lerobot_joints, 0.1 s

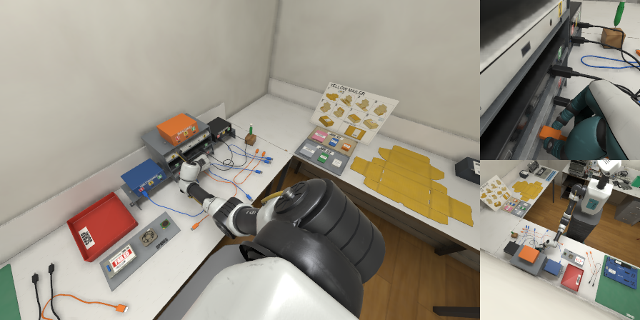R joints 27 3 48 -49 -52 127, 610 -363 54, 59 -4 -81, -3 -100 2, 6, tips 18 29 125, 16 54 125, 6 45 62, -10 43 56, -22 42 51. Torso joints 447. Base. Head -50 48. Camera 45 -64 748, 43 -51 -75, -77 -64 0
{"j1.pos": 27.2, "j2.pos": 3.0, "j3.pos": 48.3, "j4.pos": -49.0, "j5.pos": -51.8, "j6.pos": 126.7, "grip.pos": 6, "thumb_x.pos": 18.1, "thumb_y.pos": 28.9, "thumb_z.pos": 124.5, "index_x.pos": 16.3, "index_y.pos": 54.4, "index_z.pos": 125.5, "middle_x.pos": 6.5, "middle_y.pos": 45.1, "middle_z.pos": 62.4, "ring_x.pos": -10.1, "ring_y.pos": 43.2, "ring_z.pos": 55.7, "little_x.pos": -21.9, "little_y.pos": 42.0, "little_z.pos": 50.5, "t1.pos": 447.5, "forward.pos": 0.0, "left.pos": 0.0, "turn_left.pos": 0.0, "pan.pos": -49.9, "tilt.pos": 48.0}

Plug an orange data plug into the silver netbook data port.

{"j1.pos": 27.4, "j2.pos": 3.0, "j3.pos": 48.3, "j4.pos": -48.9, "j5.pos": -52.0, "j6.pos": 126.7, "grip.pos": 0, "thumb_x.pos": 19.1, "thumb_y.pos": 35.9, "thumb_z.pos": 122.5, "index_x.pos": 17.3, "index_y.pos": 46.4, "index_z.pos": 122.5, "middle_x.pos": 6.5, "middle_y.pos": 45.1, "middle_z.pos": 62.4, "ring_x.pos": -10.2, "ring_y.pos": 43.3, "ring_z.pos": 55.5, "little_x.pos": -22.2, "little_y.pos": 42.0, "little_z.pos": 50.3, "t1.pos": 447.5, "forward.pos": -0.1, "left.pos": 0.0, "turn_left.pos": 0.0, "pan.pos": -49.7, "tilt.pos": 48.1}
